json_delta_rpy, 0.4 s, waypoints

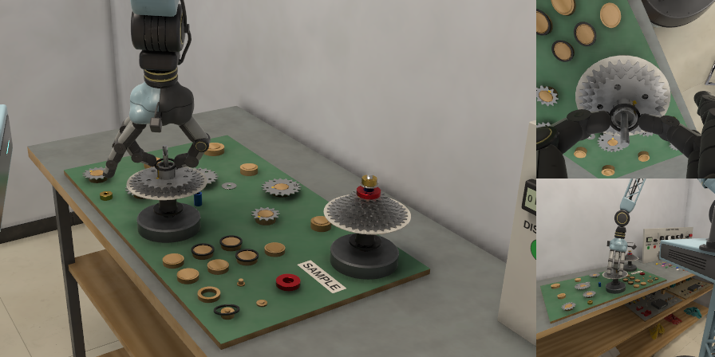R 430 362 152, 1 16 -99, -96 28 4, 33, tips 0 -30 158, 30 100 174, 0 26 160, -30 101 173. Camera 300 -976 740, 22 88 -42, 97 -24 1

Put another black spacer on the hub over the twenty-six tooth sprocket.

{"arm": {"position": {"x": 1.0, "y": 2.9, "z": -1.0}, "rotation": {"roll": -3.9, "pitch": 1.3, "yaw": 0.3}, "grip": 0.12, "thumb": {"thumb_x": 0.0, "thumb_y": 1.7, "thumb_z": -1.3}, "index": {"index_x": 0.0, "index_y": -0.1, "index_z": 0.1}, "middle": {"middle_x": 0.0, "middle_y": -4.8, "middle_z": -1.7}, "ring": {"ring_x": 0.0, "ring_y": -0.3, "ring_z": 0.2}}}
